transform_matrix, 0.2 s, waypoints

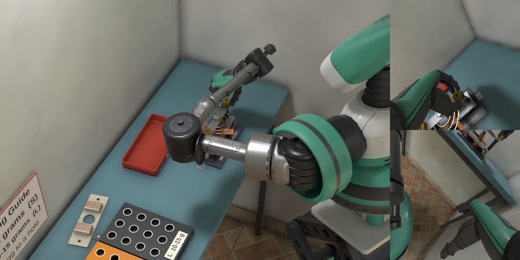R 262 -200 693, 0 0 -100, 71 71 0, 96, tips 15 -12 123, 21 106 124, 4 106 125, -12 107 122, -28 104 102. L 508 82 919, 0 0 -100, -93 -37 0, 22, tips 15 -27 125, 25 -64 125, 7 -65 126, -10 -43 56, -22 -42 51. Base. Camera -554 939 2123, 59 -41 -70, -57 -82 0
right matrix: -0.709 0.705 0.004 0.262 0.705 0.709 -0.003 -0.200 -0.005 0.000 -1.000 0.693; gripper: 0.096; thumb: 0.015 -0.012 0.123; index: 0.021 0.106 0.124; middle: 0.004 0.106 0.125; ring: -0.012 0.107 0.122; little: -0.028 0.104 0.102
left matrix: 0.368 -0.930 0.004 0.508 -0.930 -0.368 0.000 0.082 0.001 -0.003 -1.000 0.919; gripper: 0.022; thumb: 0.015 -0.027 0.125; index: 0.025 -0.064 0.125; middle: 0.007 -0.065 0.126; ring: -0.010 -0.043 0.056; little: -0.022 -0.042 0.051
base: 0.000 0.000 0.000

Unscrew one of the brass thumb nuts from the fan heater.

right matrix: -0.709 0.705 0.004 0.261 0.705 0.709 -0.004 -0.200 -0.005 0.000 -1.000 0.693; ring: -0.013 0.107 0.122
left matrix: -0.051 -0.999 -0.003 0.507 -0.999 0.051 0.005 0.082 -0.005 0.003 -1.000 0.919; gripper: 0.026; thumb: 0.015 -0.026 0.125; index: 0.025 -0.067 0.126; middle: 0.006 -0.066 0.125; little: -0.021 -0.042 0.051
